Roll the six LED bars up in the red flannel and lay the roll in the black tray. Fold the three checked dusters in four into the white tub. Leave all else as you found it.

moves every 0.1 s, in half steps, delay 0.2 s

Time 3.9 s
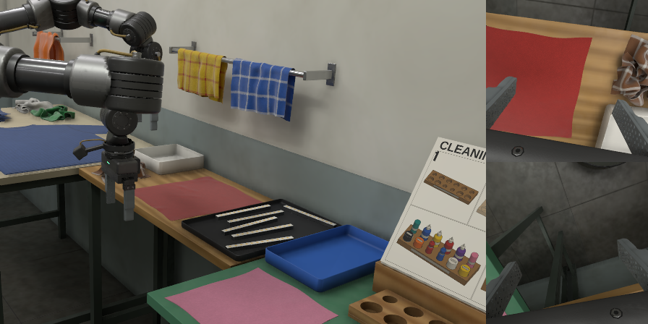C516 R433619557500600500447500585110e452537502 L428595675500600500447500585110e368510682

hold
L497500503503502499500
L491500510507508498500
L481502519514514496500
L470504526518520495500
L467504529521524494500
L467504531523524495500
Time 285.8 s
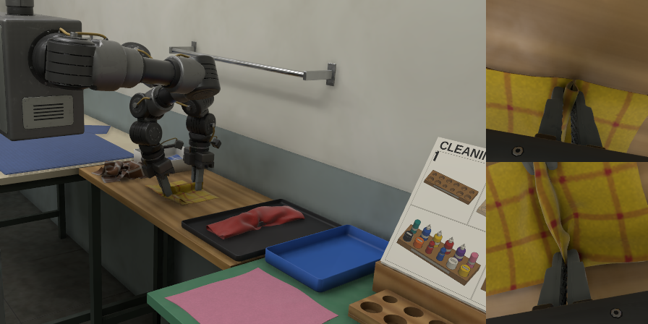C516 R447646670528593522563500422003e472549628 L467647687496600497562500422010e414549694

R498444499500496500500 L499440497499496502500
R496440499500496500500e500436506 L501436498500496500500
R500434494498492499500 L501432498500490500500
R504428487497486501500e513418487 L500428494500486500500
R508426475499484502500e524424472 L500424487499484502500
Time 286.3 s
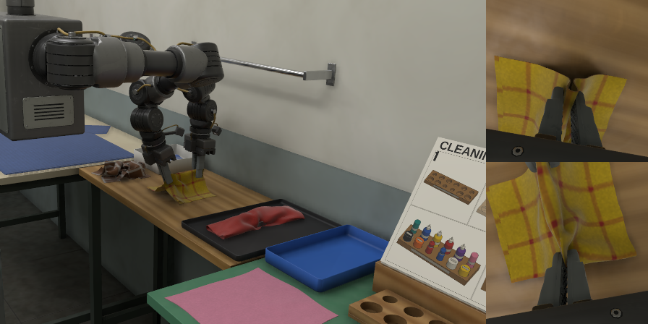C516 R447634669527593523566500425003e473537628 L468634687496600497566500425010e414539697

R512424468500482500500 L499424483499482502500
R513436473500478500500 L497434484498478499500
R511450478498472499500 L491450489499474497500
R510460489497468497500 L489460496497470497500e481470534
R509464490497466495500 L485466499497466497500e481472532
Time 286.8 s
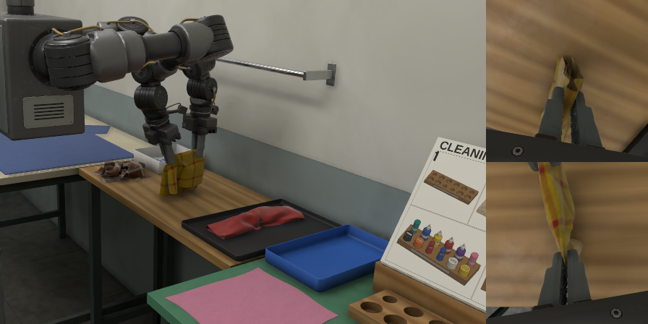C516 R450617663522594527578500437003e480521620 L467617684497600496578499437010e412529701

R508470490497464495500 L483468501497464497500e477474537
R508470490499464496500 L479470501497462497500e473480544
R507476492497462495500 L475474505495464496500e471482545
R508478494497462495500 L474478508495464496500e469478543
R506484496497462497500 L470484513495464496500
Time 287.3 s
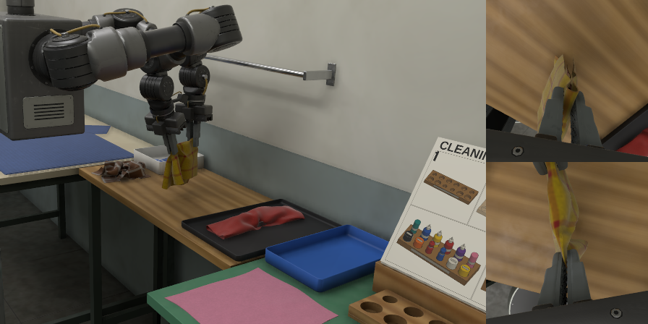C516 R452610661518593532592495462003e485516612 L463610684502600493593495463010e406523711

R505488497499466497500 L468488515497466495500
R504492499499472497500 L473492512497472497500
R502496501499480497500 L480496508499480497500
L488500505
R500500500500496500500 L495500503500496500500
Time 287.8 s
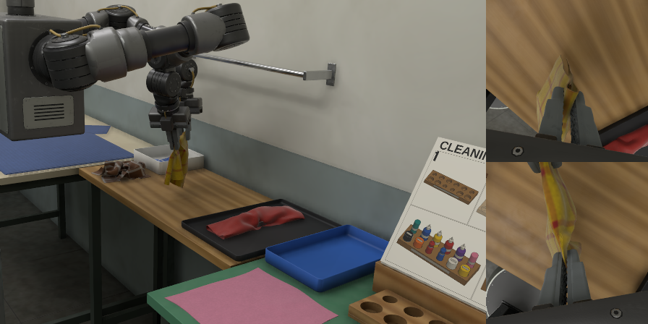C516 R453607661512593534599492487003e488515605 L456607687507599492599492487010e399521720

hold
hold
hold
hold
hold
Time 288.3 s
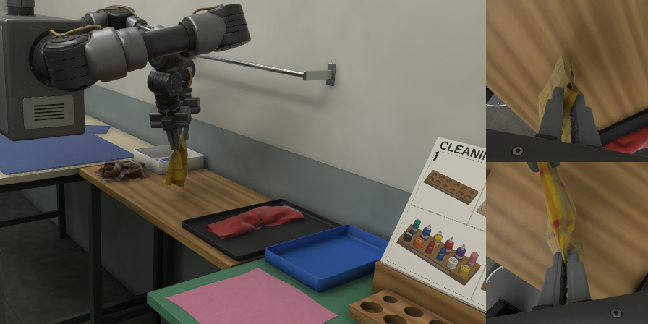C516 R453607661511593534599492489003e489515604 L456607688507599492599492489010e399522721

hold
hold
B500500509
B500500525
B500500543
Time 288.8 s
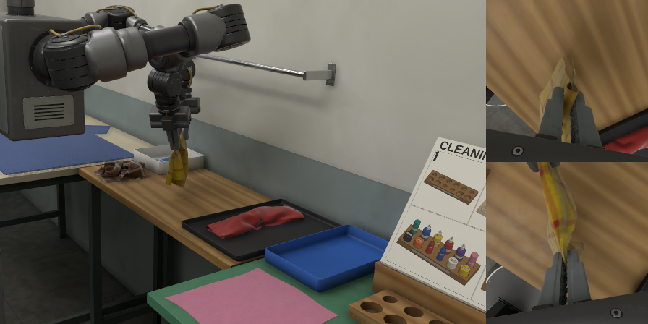C516 R453607661511593534599492490003e489515605 L455607688507599492599492490010e398522721

L496500505 B500500557
R494500504 B500500564
L497500503 B500500565
B500500558
B500500546
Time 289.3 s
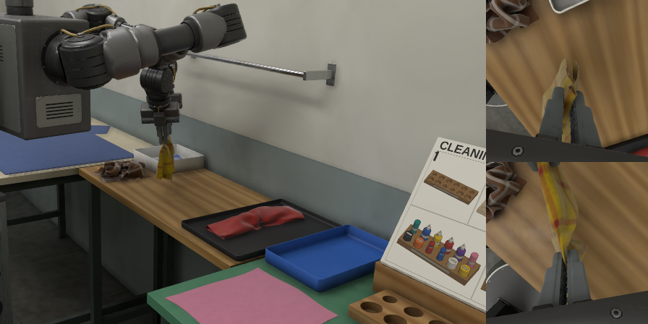C516 R438607680504593535599492509003e485515632 L436607707509599493599492509009e373522728

B500500528
R503500497 L503500497
R506500496 L506500496
hold
L501498498
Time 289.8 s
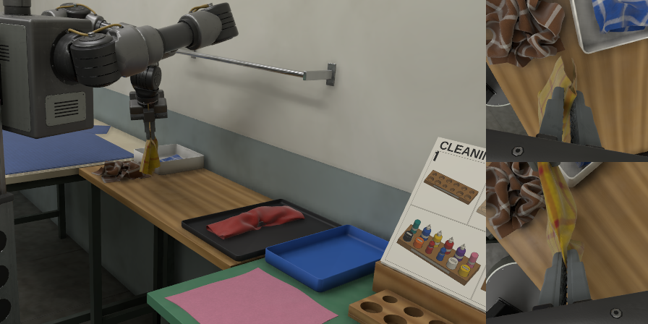C516 R431607687501593536598492518003e481515644 L425607714510599494598492519009e361522729

hold
hold
hold
hold
hold
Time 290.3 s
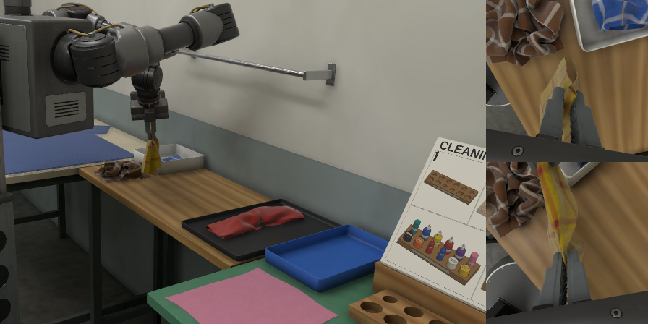C516 R431607687501593536598492518003e482515643 L426607714510599494598492518009e361522729

hold
hold
R498496514501494496500 L491496514501496496500
R496494532502490492500 L486494529502490492500
R497490556506482487500 L478490549504482487500
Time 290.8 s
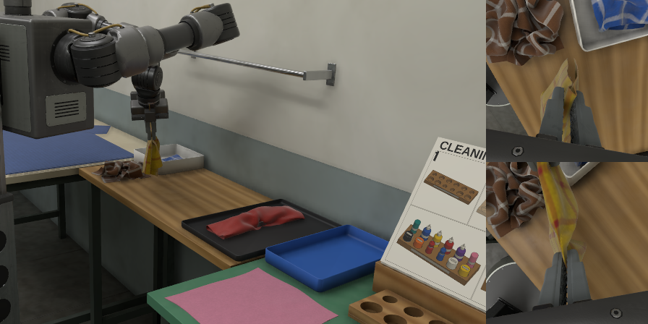C516 R431607687501593536598491519003e481515644 L426607714510599495598491519009e361522729

R495488572507478484500 L473490565506478483500
R499488580508474482500 L474488574506476481500
R501490580508474482500 L478490573504474480500
R506492578508474482500 L485490571504474480500
R511494577508474482500 L490494568506474481500
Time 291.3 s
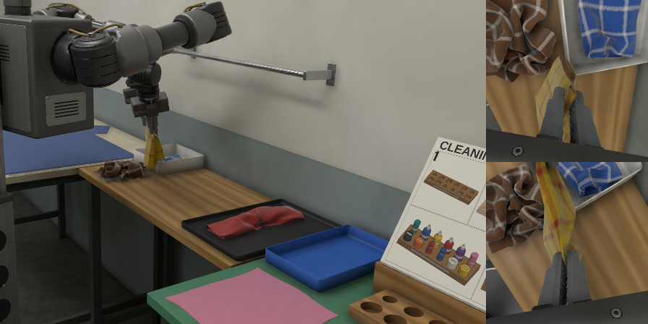C516 R430604704506591541591478535003e475515649 L420604729524597502591477535008e346522738

R514496578510476482500 L494496570508476482500
R516498579510478482500e478502516 L497498568507478484500
R519498578509482484500 L502498570509482486500
R523498577509484486500 L509500568508484488500
R528500576510484489500 L516502568508486488500e491508503
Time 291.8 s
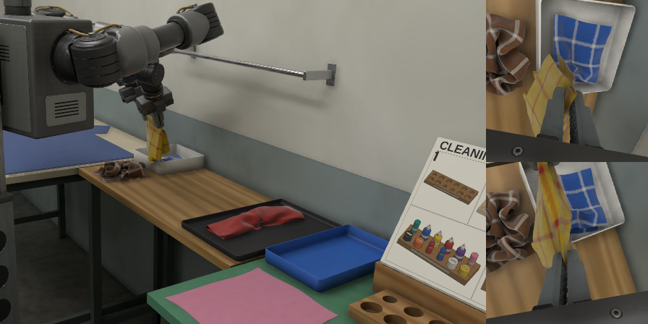C516 R434604722510587549579463549003e469516654 L419604745536593513578463550008e335526742

R531502573510486489500 L518502567508486488500
R527502559508488490500 L517500556508490490500
R519500540504492493500 L513500538506492494500
R510500520503496497500 L506500519
hold
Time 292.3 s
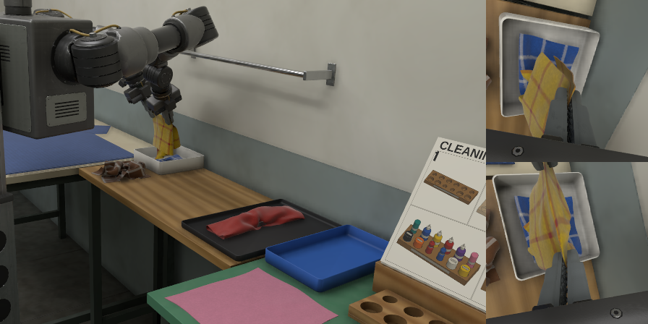C516 R439604738512583555570454555003e466519657 L423604760542588521570454555003e334528742

hold
hold
hold
hold
hold
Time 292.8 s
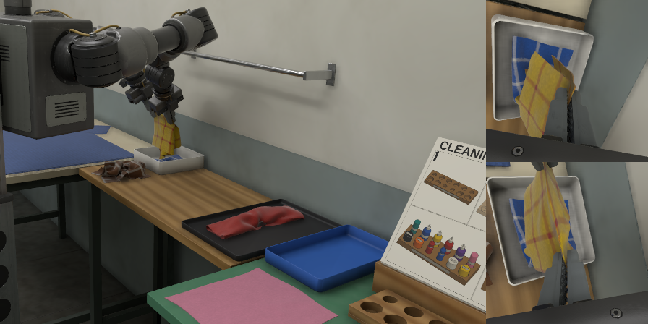C516 R440604739512582555569453555003e466519657 L423604760542588522569453555003e334528742

L500498500
hold
hold
hold
hold
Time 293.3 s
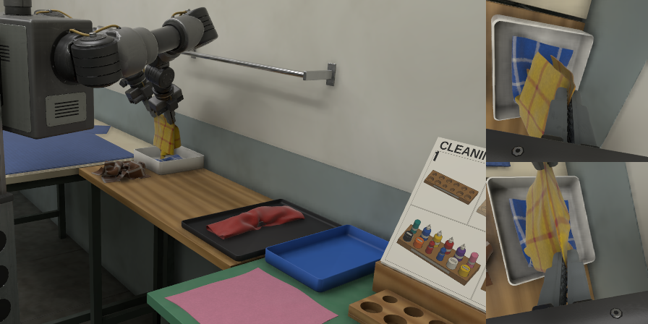C516 R440604739512582555569453555003e466519657 L423604760542588522569453555003e334528742

hold
hold
hold
hold
hold
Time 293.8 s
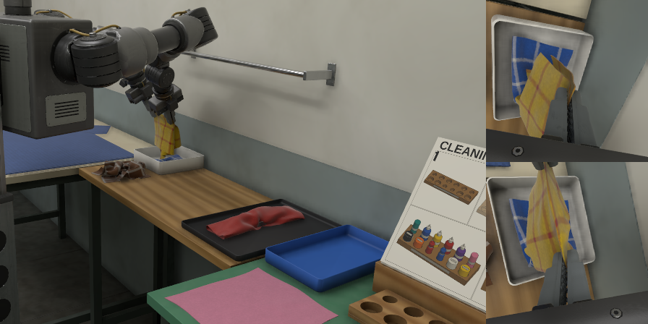C516 R440604739512582555569453555003e466519657 L423604760542588522569453555003e334528742

hold
hold
hold
hold
hold
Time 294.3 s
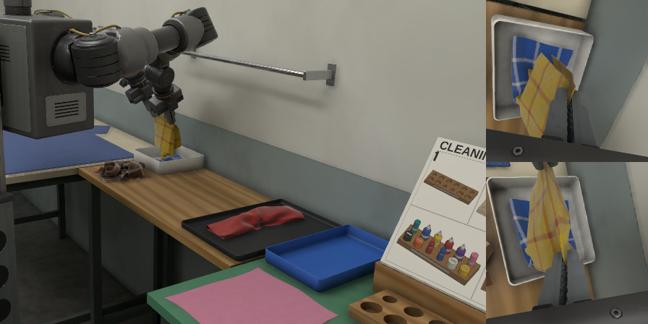C516 R440604739512582555569453555003e466519657 L423604760542588522569453555003e334528742

hold
hold
hold
hold
hold
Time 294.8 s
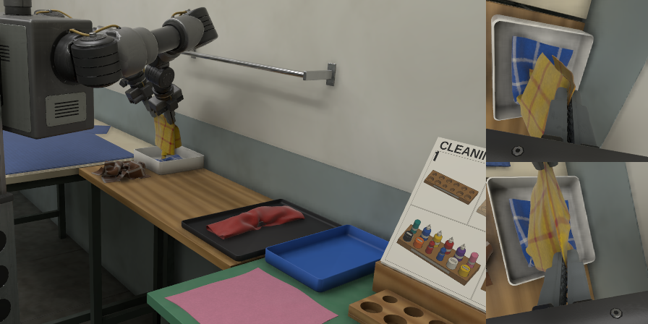C516 R440604739512582555569453555003e466519657 L423604760542588522569453555003e334528742

hold
hold
hold
hold
hold
hold
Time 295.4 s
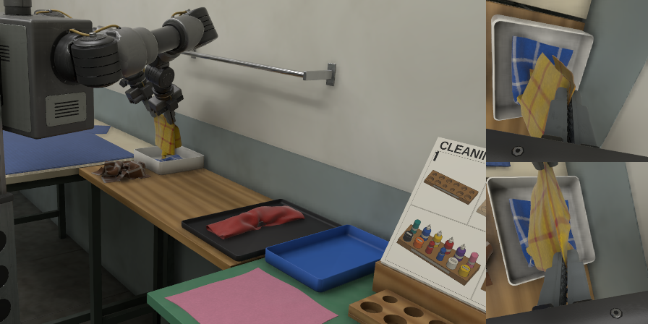C516 R440604739512582555569453555003e466519657 L423604760542588522569453555003e334528742

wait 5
R497492497498500499500 L499498497495502496500
R495484496494502498500 L496496494489506494500
R490472492490504499500 L490494492482508492500
R486468491488504498500 L487494489478512491500
R484464491486504498500 L490494486474512489500
R486466491486506498500 L492494485475514488500
